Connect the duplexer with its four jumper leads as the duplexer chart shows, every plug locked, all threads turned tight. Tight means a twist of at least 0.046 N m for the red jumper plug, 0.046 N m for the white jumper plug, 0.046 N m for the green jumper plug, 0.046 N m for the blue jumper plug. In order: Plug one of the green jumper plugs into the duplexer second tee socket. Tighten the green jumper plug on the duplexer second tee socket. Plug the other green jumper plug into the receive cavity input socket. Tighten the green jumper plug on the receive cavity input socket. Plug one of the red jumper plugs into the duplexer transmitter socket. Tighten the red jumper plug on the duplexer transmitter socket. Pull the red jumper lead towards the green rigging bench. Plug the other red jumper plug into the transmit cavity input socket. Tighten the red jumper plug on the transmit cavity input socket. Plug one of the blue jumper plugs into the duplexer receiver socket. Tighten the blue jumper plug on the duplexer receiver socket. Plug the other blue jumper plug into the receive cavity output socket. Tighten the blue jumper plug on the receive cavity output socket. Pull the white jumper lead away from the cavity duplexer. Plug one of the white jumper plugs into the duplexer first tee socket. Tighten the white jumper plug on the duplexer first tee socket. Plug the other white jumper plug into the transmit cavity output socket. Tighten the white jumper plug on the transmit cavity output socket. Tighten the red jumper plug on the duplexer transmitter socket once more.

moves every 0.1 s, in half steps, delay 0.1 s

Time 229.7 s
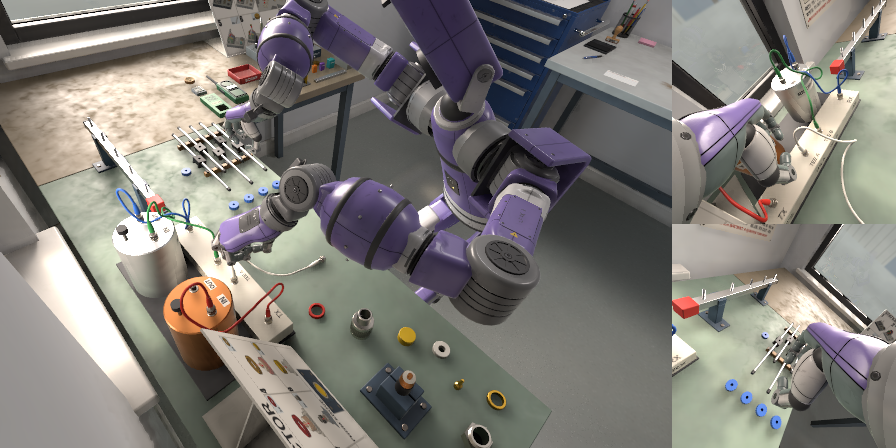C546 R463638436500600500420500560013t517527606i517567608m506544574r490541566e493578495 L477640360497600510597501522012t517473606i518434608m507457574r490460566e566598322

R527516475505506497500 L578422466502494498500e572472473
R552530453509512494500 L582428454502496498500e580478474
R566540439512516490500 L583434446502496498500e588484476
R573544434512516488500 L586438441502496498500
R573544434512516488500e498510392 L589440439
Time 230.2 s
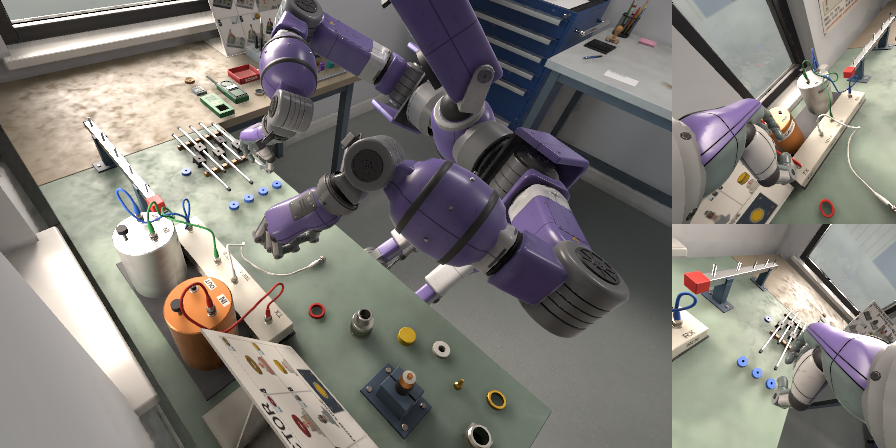C546 R477646424507599508427500569013t517527606i517567608m506544574r490541566e490579475 L501618346496599511596501529012t517473606i518434608m507457574r490460566e591590314

R571542436512516488500e510502392 L587442437502498498500
R569542437510514488500e515510397 L587442435
R566540439508514487500e515524407 L590442433502498500500
R564540443508516487500e516532415 L587444437e565520500
R561538444508514489500 L580450442500498498500
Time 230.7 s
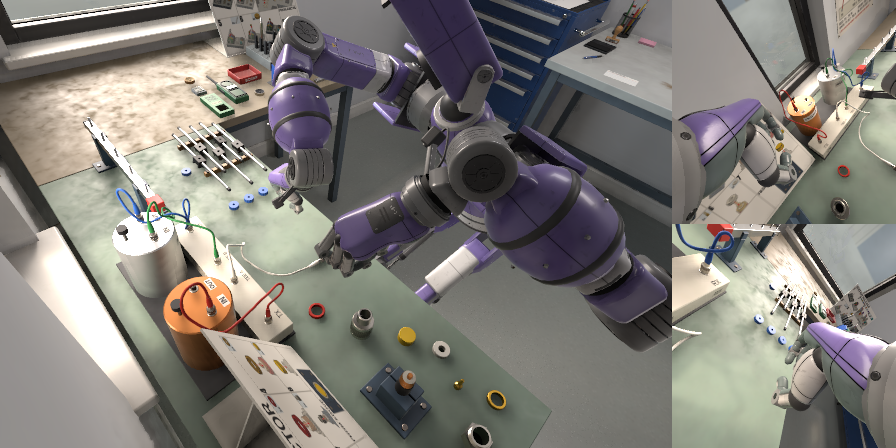C546 R496658407520597516438500579013t517527606i517567608m506544574r490541566e493584447 L525602329495599512595501532012t517473606i518434608m507457574r490460566e613593312

R561538444508512489500 L562460452
R559536446508512489500 L545470466502500498500
R556534449506514489500e521560441 L524484480
R554532451504512489500e517572452 L507494493500500500500e498508498
R539526463504510491500e514562466 Le494506497
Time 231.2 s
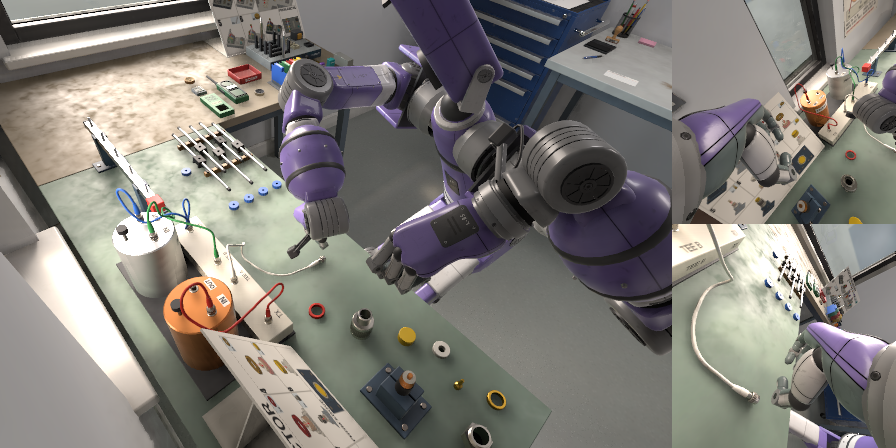C546 R512667392532593520448500586013t517527606i517567608m506544574r490541566e499599430 L536595321495599513595500532012t517473606i518434608m507457574r490460566e618595312

R529520475503508494500e515540474
R519512485501504496500
R507504493
hold
R500500500500500500500
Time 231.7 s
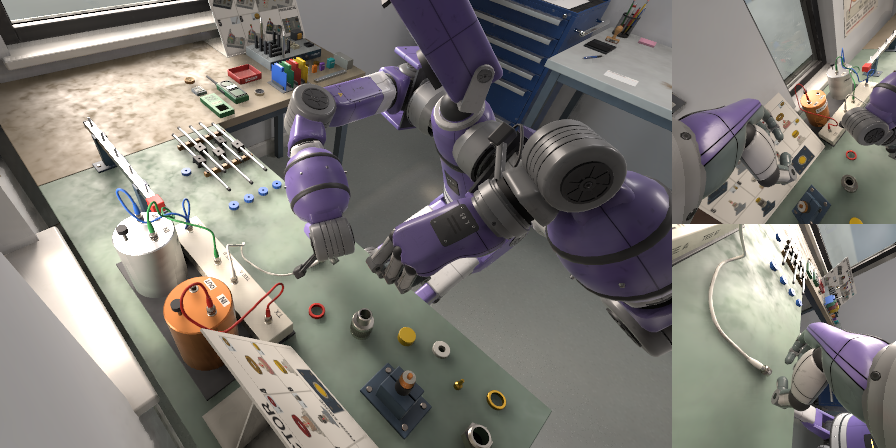C546 R517670388536591520452500588013t517527606i517567608m506544574r490541566e501605426 L536595321495599513595500532012t517473606i518434608m507457574r490460566e618595312

R500500500
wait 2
R498508500500496500500
R496514497500492500500
R494520497500488500500
R492522499500488500500e503516494
R492522499500488500500e500522500
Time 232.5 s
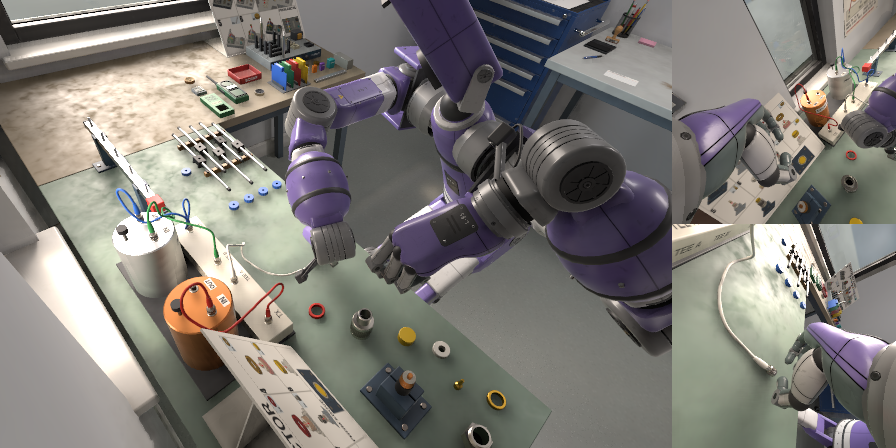C546 R516673388535591522447500585013t517527606i517567608m506544574r490541566e502606425 L536595321495599513595500532012t517473606i518434608m507457574r490460566e618595312

R494522497500490500500e502520498
R496520497500494502500e502516498
R498516500498496502500e500514500
R500512500
R500506500500500500500
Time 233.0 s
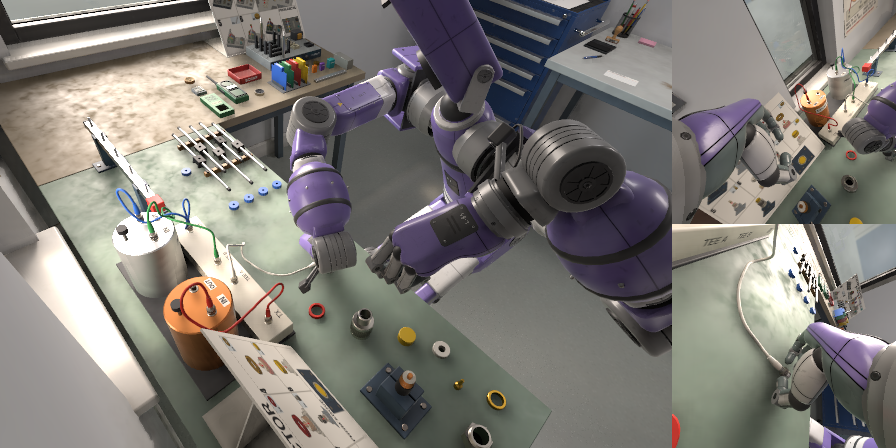C546 R515678388533591524440500580013t517527606i517567608m506544574r490541566e502611425 L536595321495599513595500532012t517473606i518434608m507457574r490460566e618595312

R500504500
hold
hold
Ri500500501
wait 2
Rt500505500i500495501
R502502500
hold
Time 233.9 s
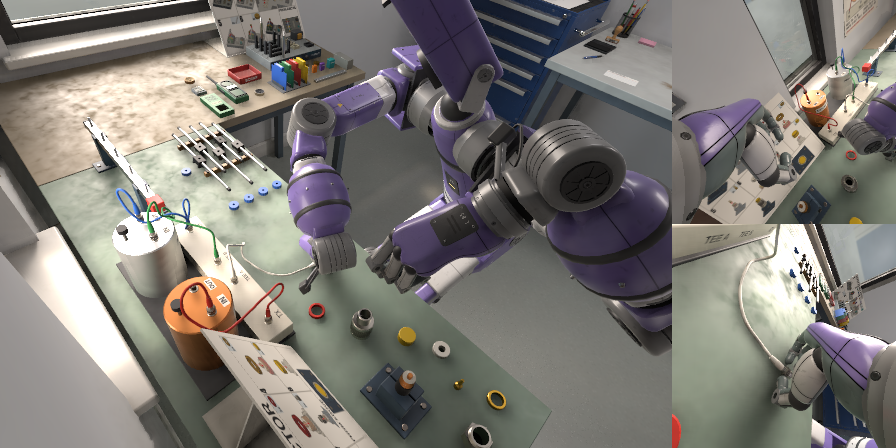C546 R515679388532591524440500580008t517530606i518564608m506543574r490541566e502612424 L536595321495599513595500532012t517473606i518434608m507457574r490460566e618595312

Ri500495500
Rt500501500i500495500
Rt500501500
R500502500t500502500i500495500
Rt500501499i500498499
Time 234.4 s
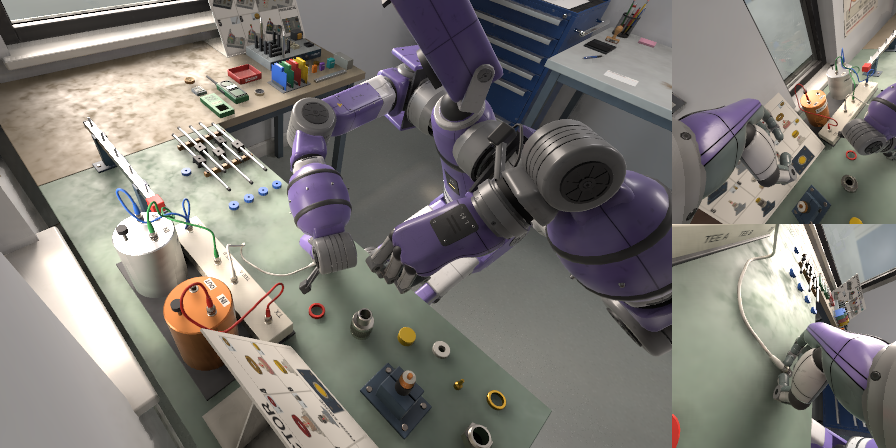C546 R515679388533591524440500580004t517533607i518559608m506543574r490541566e502612424 L536595321495599513595500532012t517473606i518434608m507457574r490460566e618595312

Rt501507496i501492496m500500498r500500497
Rt502514492i503488492m500500497
Ri503488493r500500497
Rt501511495i501489495m500500497r500500497
Rt502512495i498488495m501500497r500500497
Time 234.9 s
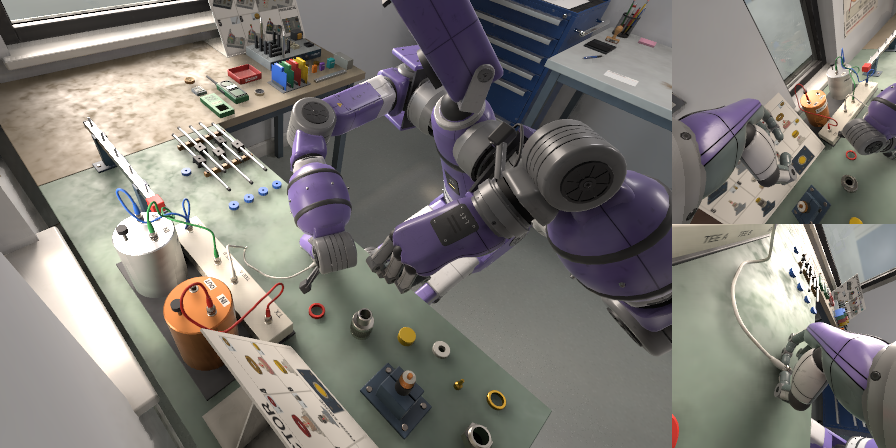C546 R515678388532591524440500580000t517535604i525557606m506544571r490541563e502612424 L536595321495599513595500532012t517473606i518434608m507457574r490460566e618595312

Rt503513494i497487493m501500497r500500497
R502500500m500500497r500500497
Rt503514493m500500497
Ri501485491m500500497r500501497
Rm500500497
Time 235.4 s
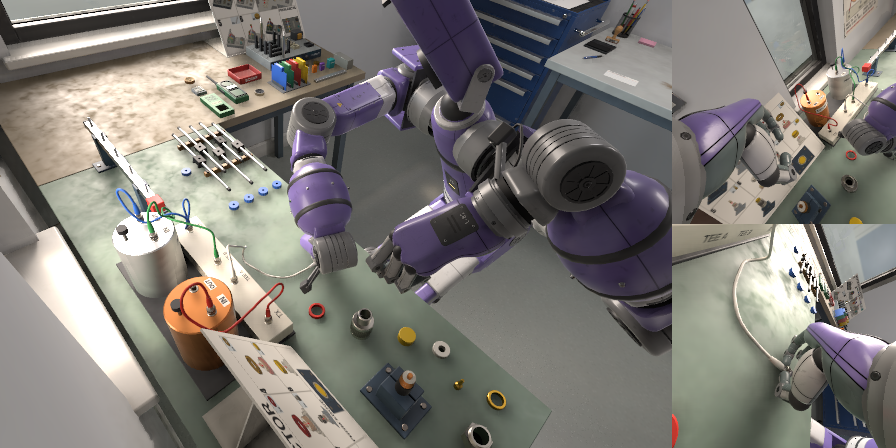C546 R515678388532591524440500580000t517535605i521558607m506544566r490541559e502611424 L536595321495599513595500532012t517473606i518434608m507457574r490460566e618595312

hold
Rt503512494i502487493m500501498r499501499
Rt502508496i501491495r499501499
R498490500495500505500t502505498i502493497m500501499
R498472500489498514500r500501499e487484516
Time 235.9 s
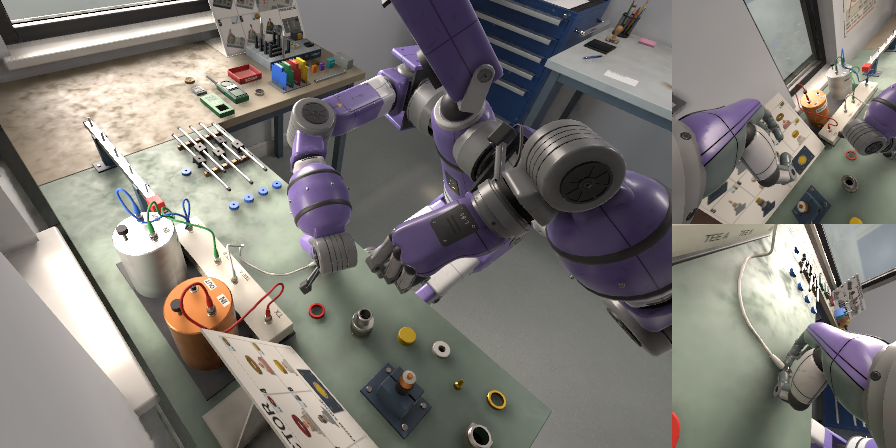C546 R515678388531592523440500580002t518535606i518558607m506545563r489543556e502611425 L536595321495599513595500532012t517473606i518434608m507457574r490460566e618595312

R492456497484492519500
R484450489484486519500
R477448483485480517500i500493496
R471448480487478514500
R468444478487474514500
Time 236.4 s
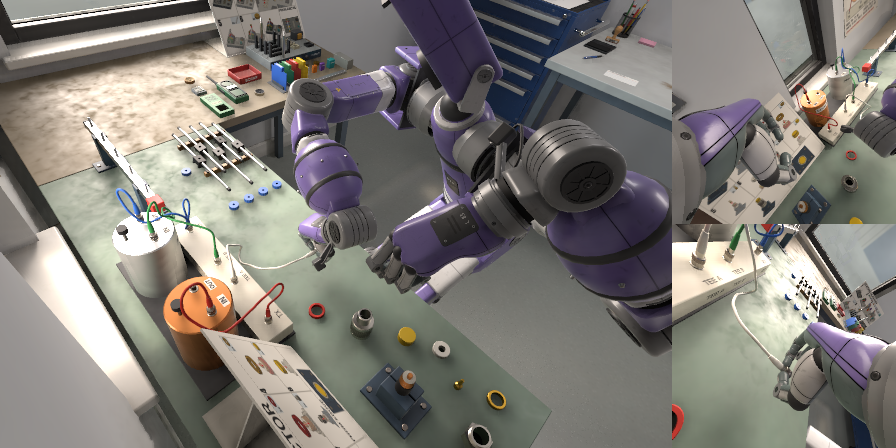C546 R510666385514598513431500572002t519534606i519558608m506545563r490543555e500603428 L536595321495599513595500532012t517473606i518434608m507457574r490460566e618595312

R466444477485472514500t500507497
R464440475483470513500e498440522
R462436475481468513500e503424525
R460436472479466512500e502428533
R456434472478464510500e494446544
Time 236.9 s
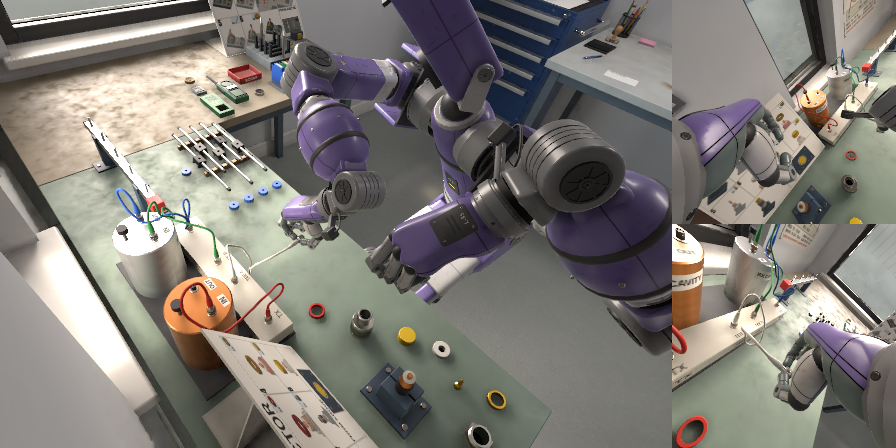C546 R499650377500600500413500550002t518534606i518558608m506545563r490543555e499587433 L536595321495599513595500532012t517473606i518434608m507457574r490460566e618595312

R449432466474460509500
R445438465470456509500
R444444463466454508500t501508496i502492495
R442454461467454504500t501510495i502490494
R442466461467454502500t501512494i502489493
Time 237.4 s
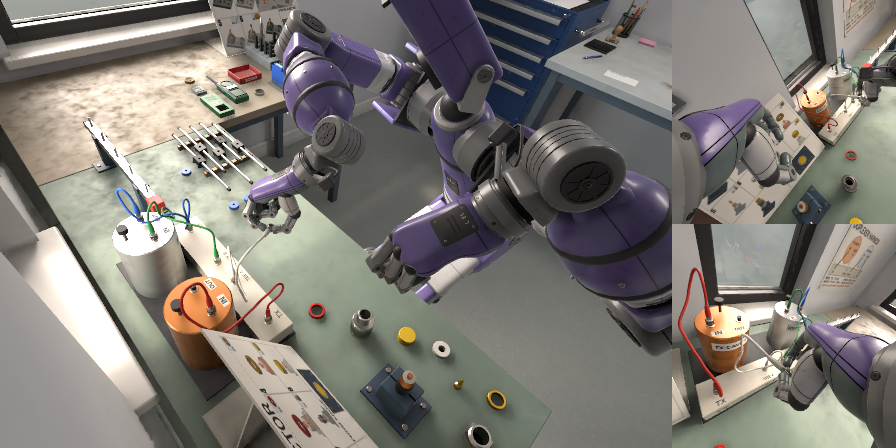C546 R485633367497596472401500512002t518534606i519557607m506545563r490543555e495578448 L536595321495599513595500532012t517473606i518434608m507457574r490460566e618595312

R440478460466454498500t501513493i502488492
R440488460465452493500t502515492i503486491
R438498460465452491500t502515492
R439504458465454489500t503516492i500484490
R441508458468456486500
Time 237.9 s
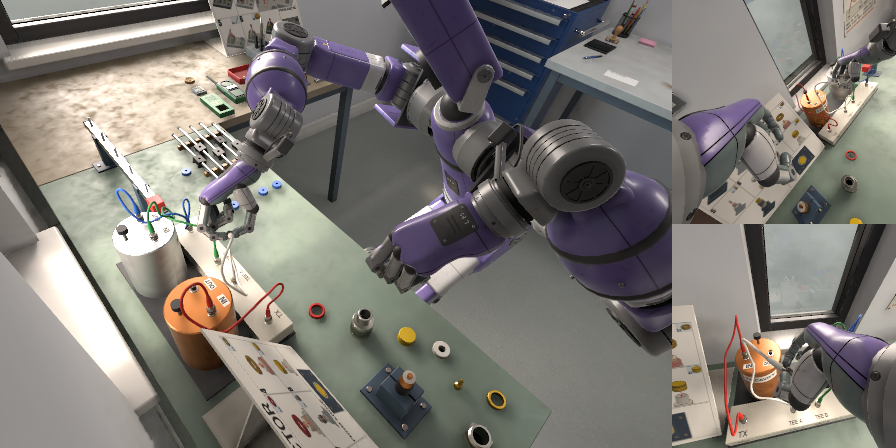C546 R468628354522582446407501463001t518535605i519557607m506545563r490543555e486592464 L536595321495599513595500532012t517473606i518434608m507457574r490460566e618595312

R439514458472462487500
R443522457479472490500
R454530463487484492500
R470528474493492495500
R484520485t502515493i503485491
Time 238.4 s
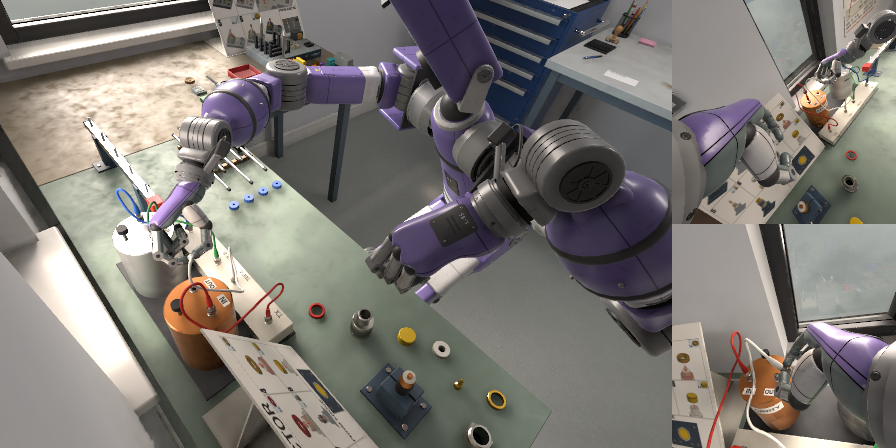C546 R456632344541570442418501442001t518535605i519557607m506545563r490543555e486606456 L536595321495599513595500532012t517473606i518434608m507457574r490460566e618595312

R493510493t502513494i503487492
Rt502509497i502491495
Rt501506498i501492496
hold
Rt501507497
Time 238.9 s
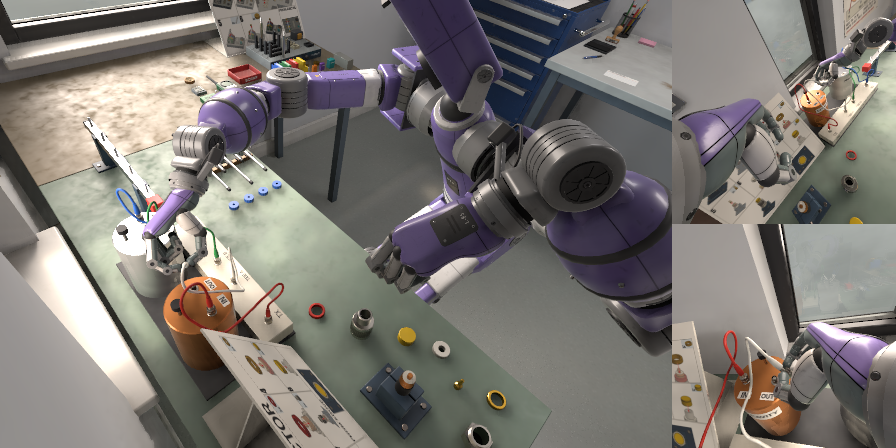C546 R455634343542570442419500442002t518534607i518557608m506545563r490543555e487608453 L536595321495599513595500532012t517473606i518434608m507457574r490460566e618595312

hold
hold
R509502485492502497500
R520504471487502492500
R526510468486500489500
R524512472487500492500
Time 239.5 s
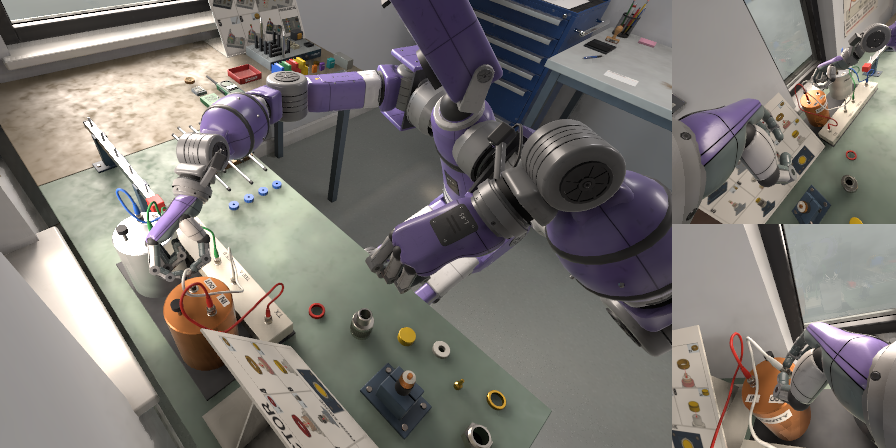C546 R458634339544564437418500443002t518534607i518557608m506545563r490543555e487610452 L536595321495599513595500532012t517473606i518434608m507457574r490460566e618595312

R513512482493500495500
R506512491
R500512498
R500512500
R497506504
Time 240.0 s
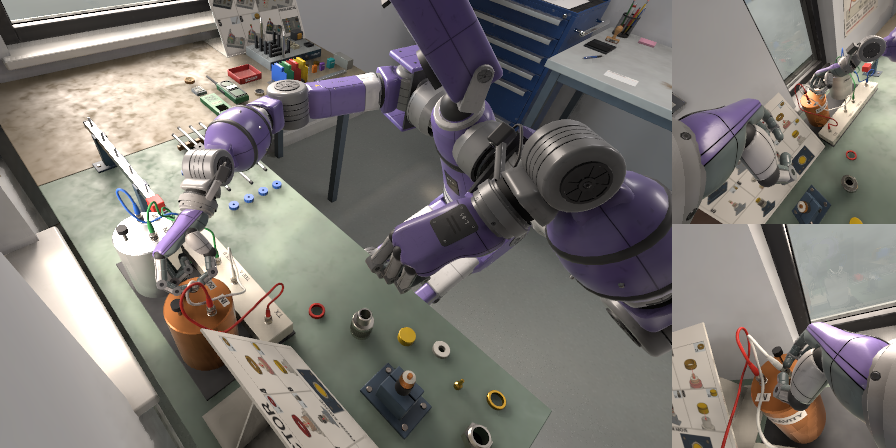C546 R460638335546560434418500443002t519534607i518557608m506545563r490543555e488614450 L536595321495599513595500532012t517473606i518434608m507457574r490460566e618595312

R495502507
R494502509t500510496i502491495
R492504509t500511494i502489493
R492506511t500513493i503488492
R492508511t501514493i503486491
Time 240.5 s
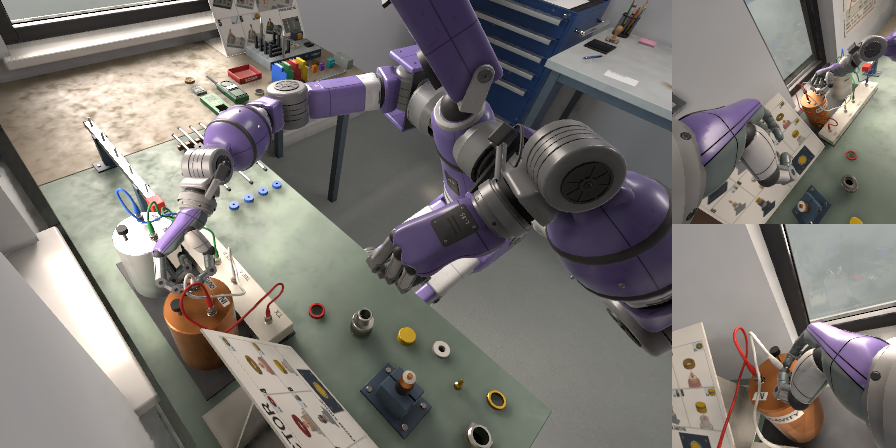C546 R459638337546560434418500442002t519534606i518558608m506545563r490543555e488615451 L536595321495599513595500532012t517473606i518434608m507457574r490460566e618595312

R492508511t501516492i504484489
hold
Ri504483488
hold
hold
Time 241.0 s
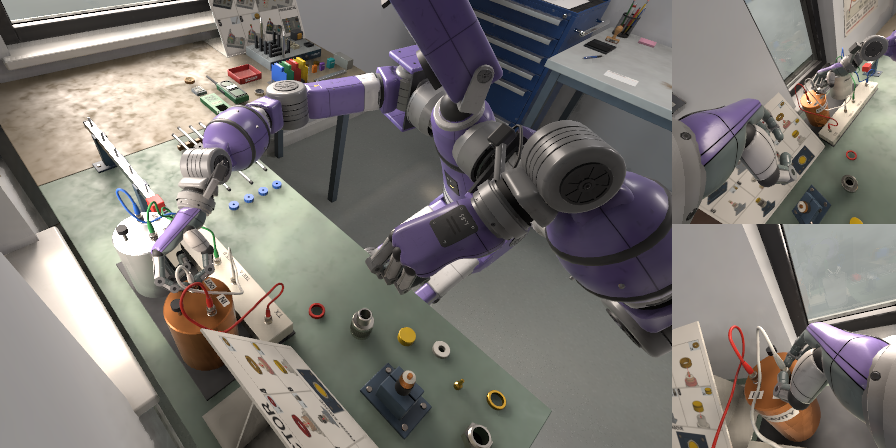C546 R459639337546560434418500442001t519535606i518558609m506545563r490543555e488615451 L536595321495599513595500532012t517473606i518434608m507457574r490460566e618595312

hold
hold
hold
hold
hold
R497502504500500502500t500512494i503485490
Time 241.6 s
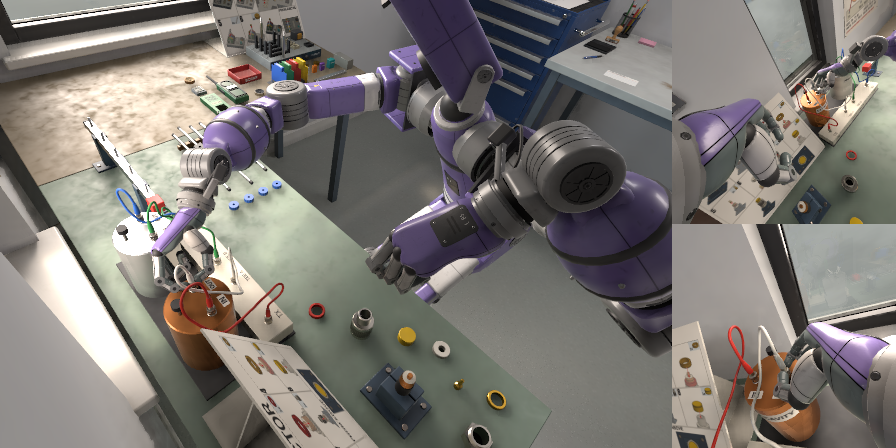C546 R458639337546560434418500442001t519535607i518558609m506545563r490543555e488615451 L536595321495599513595500532012t517473606i518434608m507457574r490460566e618595312

R500502502497500504500t500510495i503488491
R500504502497500504500t499508496i502489493
R498506502t499505497i500492494
R498506502t499502499i500494496
R500508502
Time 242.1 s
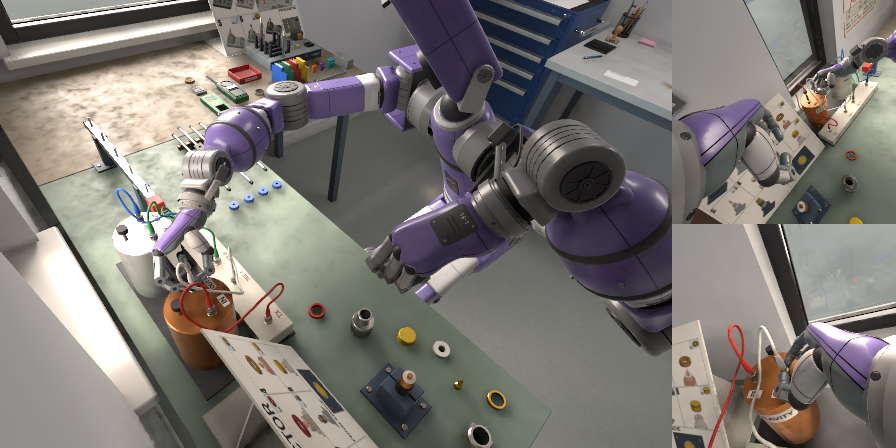C546 R458639337545560433418497442002t518534607i518558608m506545563r490543555e488616452 L536595321495599513595500532012t517473606i518434608m507457574r490460566e618595312

Rt500504499r500500501
R500508502
hold
hold
R500506500519498510500t500507497i501492495m500500501
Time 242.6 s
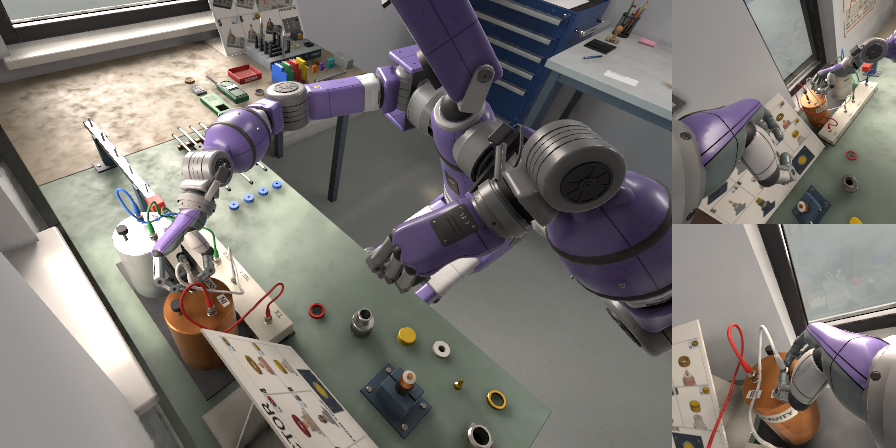C546 R458639337545560433418497442003t518533607i519558608m506545563r490543556e488616452 L536595321495599513595500532012t517473606i518434608m507457574r490460566e618595312

R500504498535494519500t500512494i502488492r500499501
R500502498538496523500t501517491i503484489r500499500e511442461
R500502498534502523500
R502504500526524515500r500501499
R502506500515548507500i503484490m500500499e507456497
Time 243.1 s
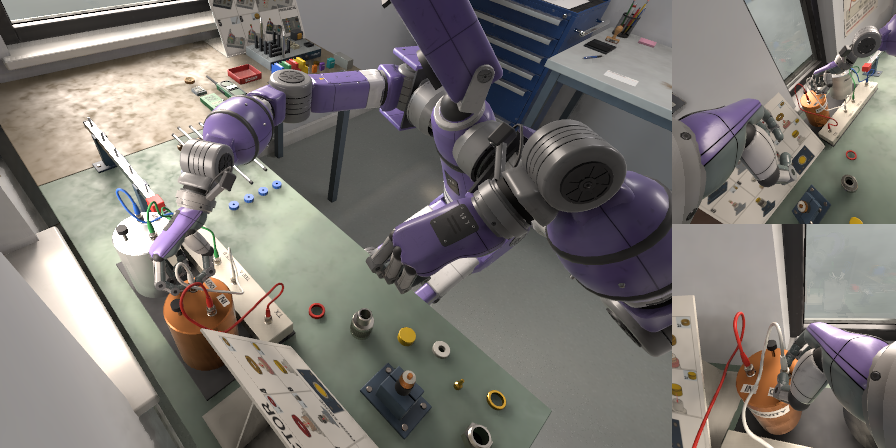C546 R458640338535581452420500440003t519533607i519558607m506545564r490542557e490605445 L536595321495599513595500532012t517473606i518434608m507457574r490460566e618595312

R502506500506562503500
R504506501502568500500
R504506501500570500500
R504506501500572500500
R502506500500572500500e539504434
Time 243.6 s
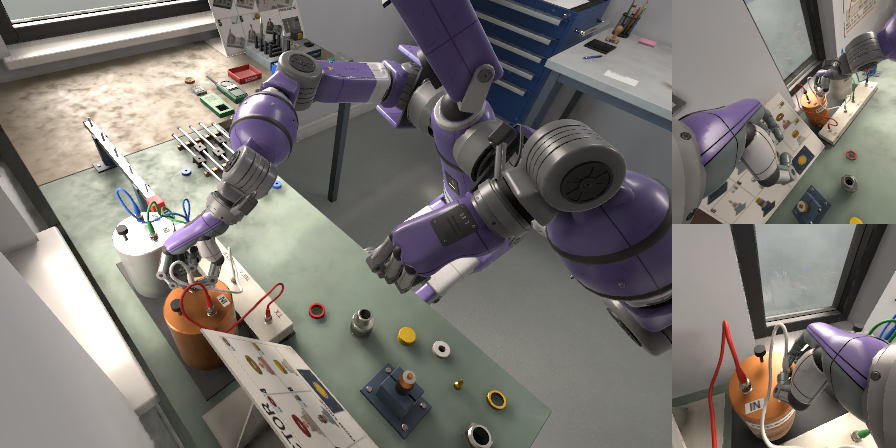C546 R457640338500585447400500499003t519533607i518557607m506545563r490543556e495594437 L536595321495599513595500532012t517473606i518434608m507457574r490460566e618595312

R502506498500572500500t501518489i503484491e546526425
R502506498500552498500e538534438
R502506500500524498500
R500506500
hold
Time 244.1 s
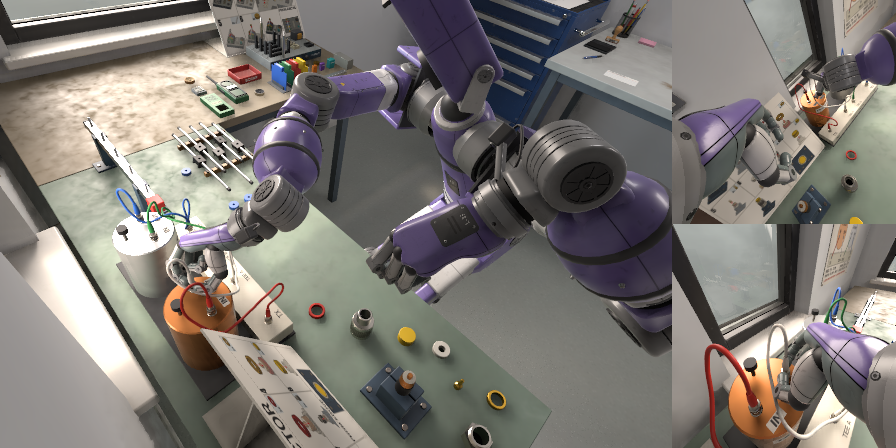C546 R457640338477584451409500542003t518533607i520557607m506545563r490543556e502598425 L536595321495599513595500532012t517473606i518434608m507457574r490460566e618595312

R500500500500500500500
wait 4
R500502500t501517490i502485491m500500501
R500504500t501510495i501493495m500499504r500498504
Rt500500499i499503499m500501507r501497507e501510496
R500504500502500498500t500496501i499507500m500499510r501496508
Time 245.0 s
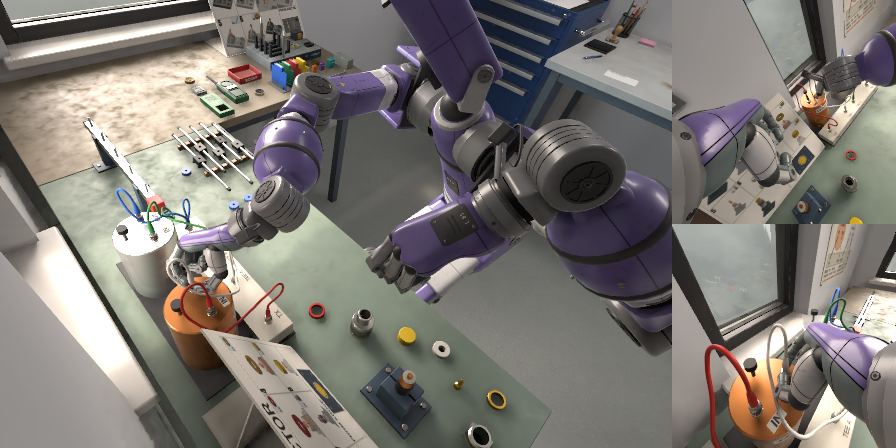C546 R457640338477584451409499542002t518534607i519558608m506544565r490542558e502599425 L536595321495599513595500532012t517473606i518434608m507457574r490460566e618595312

R498504500t499495501i498508500r500499507
Rt499495502i498506501
Rt499497499i499502500
Rt500499499i500499500m500500501
Rt500501499i500499500
